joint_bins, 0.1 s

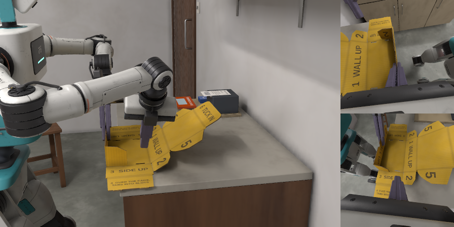R joints 76 62 -72 95 -67 85 -56, 446 -236 937, -10 50 -86, 99 0 -12, 0. L joints 83 33 -93 124 -99 57 1, 333 -35 884, 0 -50 -87, -100 0 0, 3. Torso joints 335. Base. Camera 387 -1226 1337, 13 94 -31, 99 -14 -2

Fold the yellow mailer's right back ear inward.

128 118 127 104 127 135 115 0 128 128 128 128 128 128 128 0 128 128 128 128
